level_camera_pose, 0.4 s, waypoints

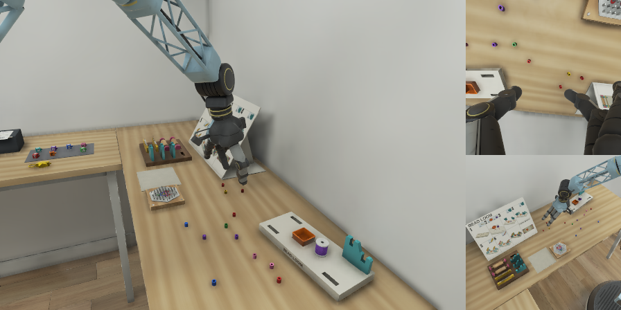R 10 398 805, 19 98 9, -47 1 88, 83, tips 0 -54 176, 30 124 157, 0 52 178, -30 123 159. Base. Camera 529, 1 40 92, 100 -2 0
R503600451519598509453501588083t500500500i500500500m500500500r500500500 B500500500

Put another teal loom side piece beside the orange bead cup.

R476599476522597511455500589083i500499501r500503497
